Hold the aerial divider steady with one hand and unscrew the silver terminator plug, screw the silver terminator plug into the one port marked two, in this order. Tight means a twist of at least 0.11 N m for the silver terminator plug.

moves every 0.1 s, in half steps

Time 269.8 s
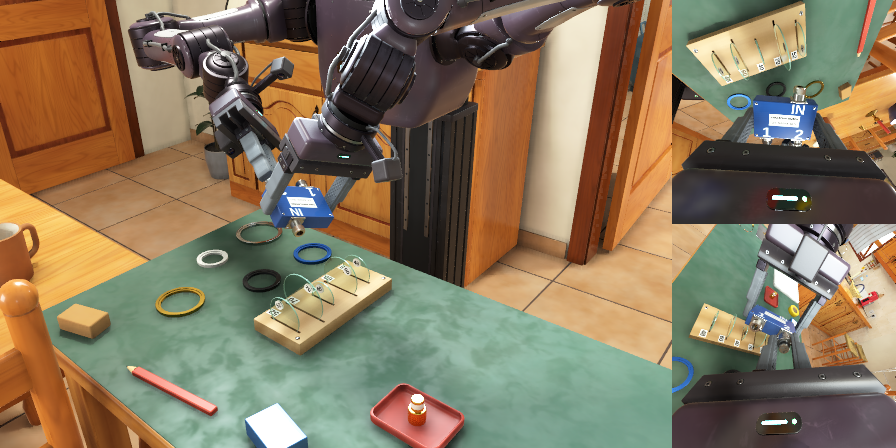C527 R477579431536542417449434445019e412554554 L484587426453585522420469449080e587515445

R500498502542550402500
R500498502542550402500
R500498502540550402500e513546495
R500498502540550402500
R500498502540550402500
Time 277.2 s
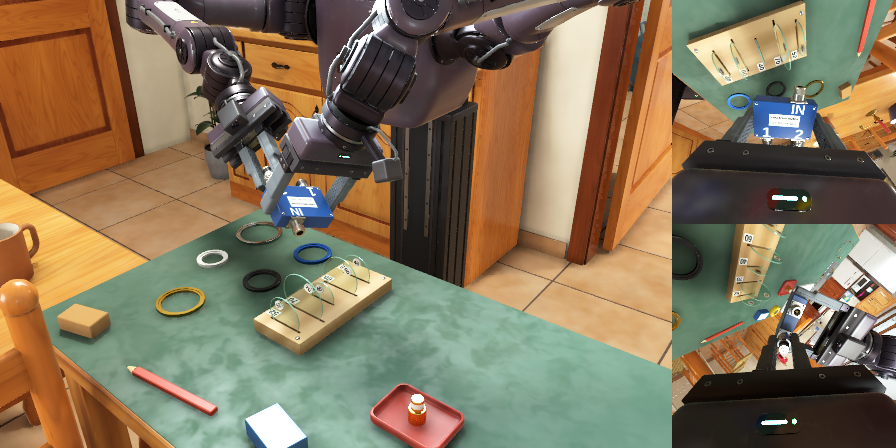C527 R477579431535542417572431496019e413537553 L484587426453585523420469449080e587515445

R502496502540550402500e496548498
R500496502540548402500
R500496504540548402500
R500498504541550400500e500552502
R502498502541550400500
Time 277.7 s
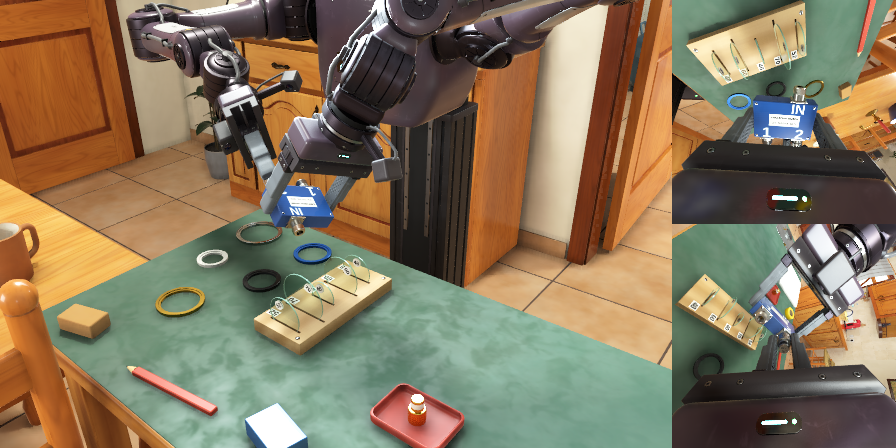C527 R477579431536542417478417448019e412550554 L484587426453585523420469449080e587515444

R502498502540550402500
R502498502540550402500e509548495
R500496502540550402500
R500496502540550402500
R500496502541550400500e515544494
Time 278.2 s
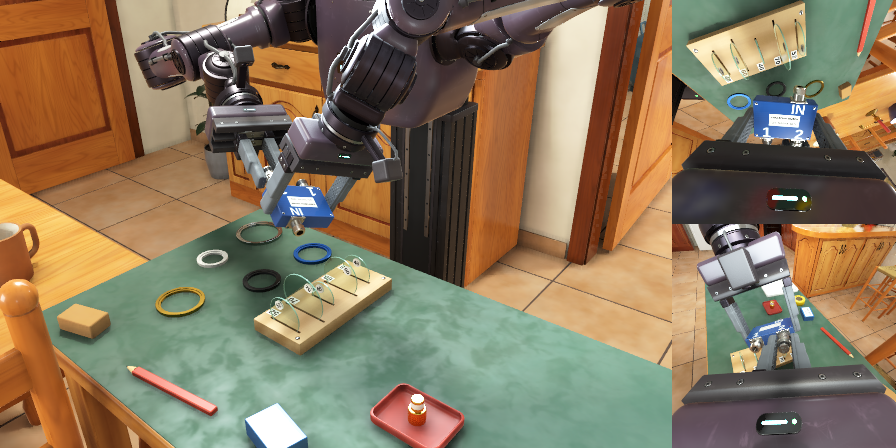C527 R477579431535542417409497460019e414564553 L484587426453585523420469449080e587515445

R502498504541550400500
R502498504540550402500
R502498502540548402500
R502496502540548402500e523542492
R502496502540550402500
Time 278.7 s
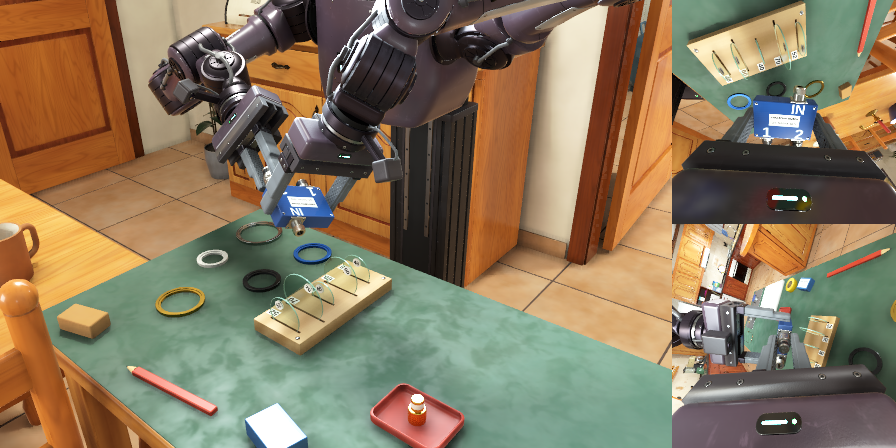C527 R477579431535543417443580517019e420576551 L484587426453585523420469449080e587515445

R502498504532538423500
R502498504514518463500
R500496502501504490500
hold
hold
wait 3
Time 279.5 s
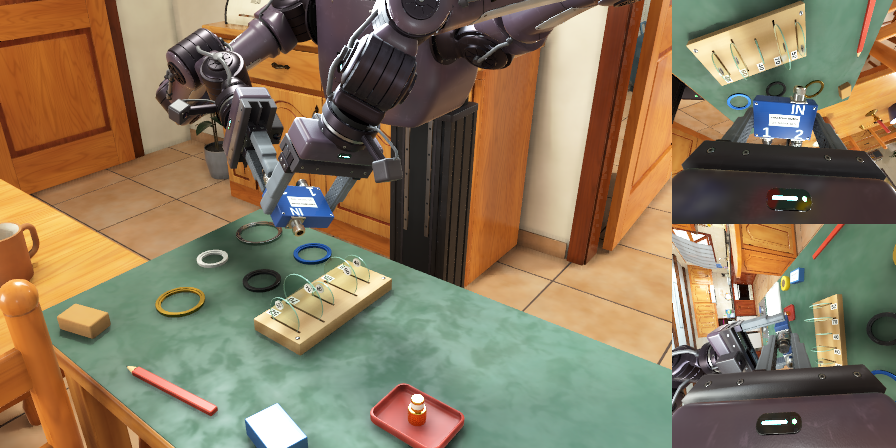C527 R477579431536542417468589532019e423581551 L484587426453585523420469449080e587515445

R500496504
hold
hold
R500496504500500500512
hold
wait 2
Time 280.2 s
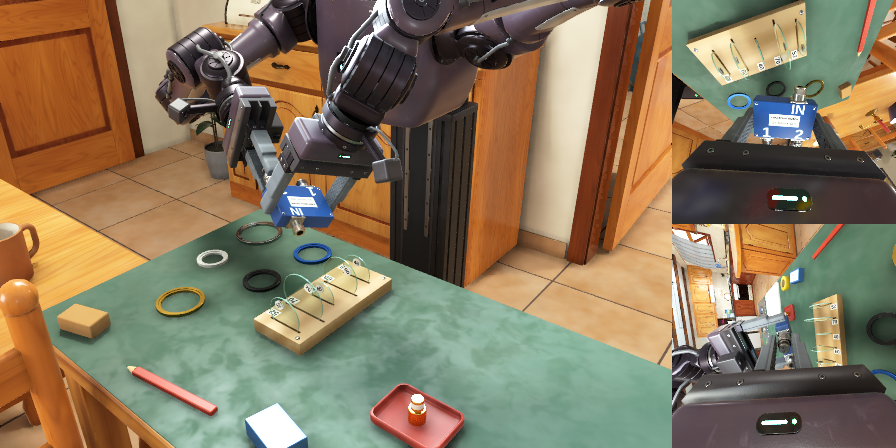C527 R477578431535542417468589532028e423581550 L484587426453585523420469449080e587515445

hold
hold
R502500502497496506500
R502500502482478540500
R500498504466460579500e475462507
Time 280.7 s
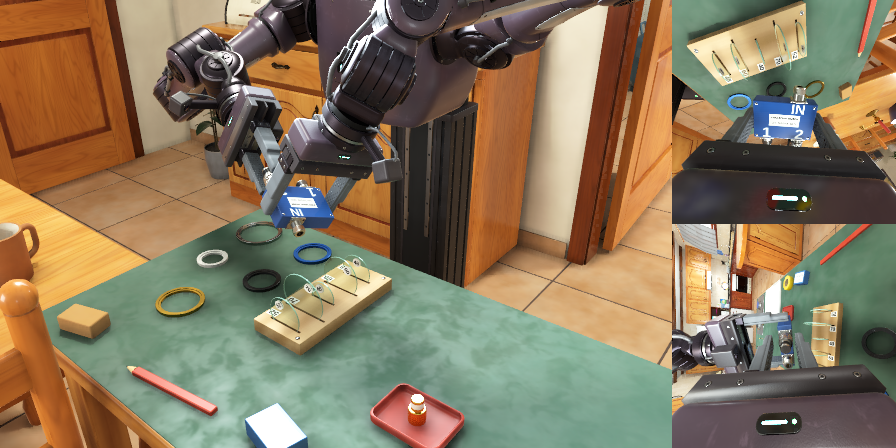C527 R477579431536542417447583519031e422579551 L484587426453585523420469449080e587515444

R500498504458452596500
R500498504458450598500
R500498504458450598500e479452504
R500498504458450598500
R500498504458452598500
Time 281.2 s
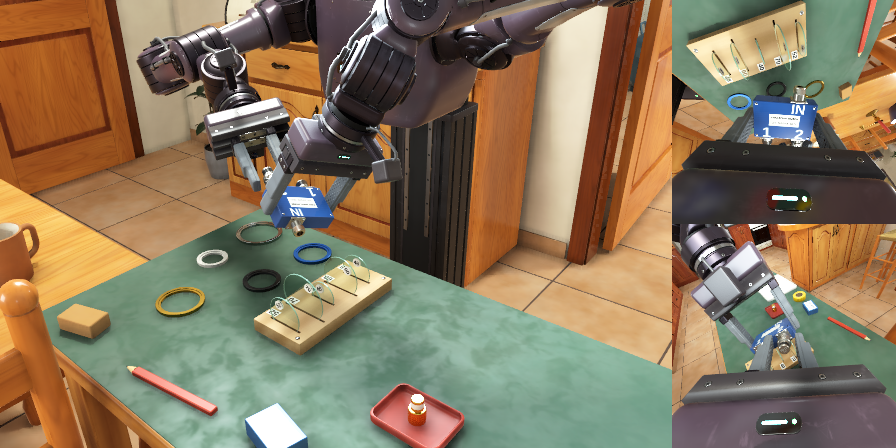C527 R477579431536542417408502461031e415566553 L484587426453585523420469449080e587515445

R500498504458452598500e488450501
R500498502458450598500
R500496502458450598500
R500498504458450598500
R500498504458450598500e496450500
